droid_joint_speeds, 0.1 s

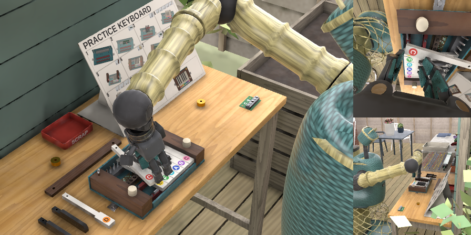R joints 111 1 88 106 -66 -100 -152, 477 207 92, -1 -30 -95, 97 -24 7, 47. Torso joints 429. Camera -189 1017 1049, 47 -64 -61, -80 -60 0

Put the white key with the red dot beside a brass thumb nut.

[0.19, 0.11, -0.10, 0.11, 0.12, 0.06, 1.00, 0.67, -0.007]
